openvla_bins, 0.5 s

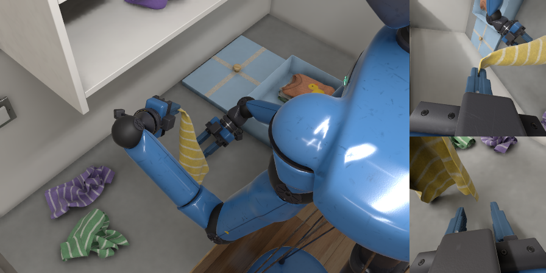R -19 48 1544, -74 66 11, -53 -68 51, 44. L -84 -77 1194, 40 -29 87, -25 88 41, 2. Base. Camera 1333, 1 -61 -79

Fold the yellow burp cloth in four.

99 146 126 128 128 128 121 128 128 128 128 128 128 0 128 128 128
